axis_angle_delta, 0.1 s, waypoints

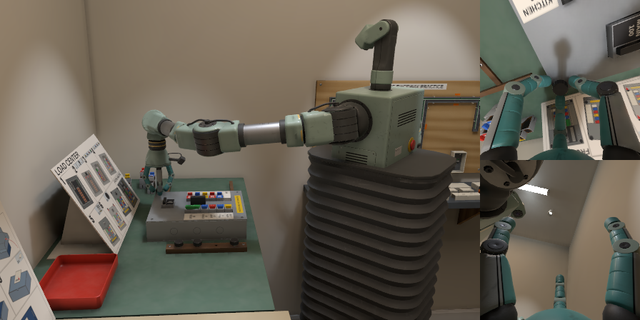R 205 -203 345, -1 15 99, 90 -43 8, 142, tips 0 -82 147, 71 41 147, -71 41 147. L 621 405 85, 0 0 -100, -82 58 0, 33, tips 0 24 146, 21 -12 146, -21 -12 146. Base. Camera -494 1253 604, 63 -72 -29, -75 -66 1

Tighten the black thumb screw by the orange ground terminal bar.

right position: 0.0 0.0 0.0; rotation: 0.67 0.52 0.53 0.3; thumb: 0.0 0.0 0.0; index: 0.0 0.0 0.0; middle: 0.0 0.0 0.0
left position: 0.0 0.0 -0.1; rotation: 0.00 0.00 1.00 39.9; gripper: 2.5; thumb: 0.0 -0.4 0.0; index: -0.3 0.2 0.0; middle: 0.4 0.2 0.0
base: 0.0 0.0 0.0
